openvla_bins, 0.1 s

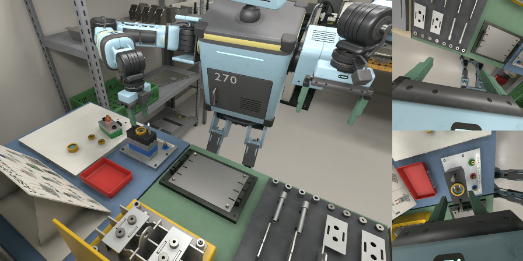R -206 -44 832, -3 79 61, 50 -51 69, 51. L 322 -44 577, -4 79 61, -91 -28 31, 110. Base. Camera 648, 3 -79 -61

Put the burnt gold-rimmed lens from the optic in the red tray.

128 130 130 128 128 128 118 128 128 128 128 128 128 255 128 128 128
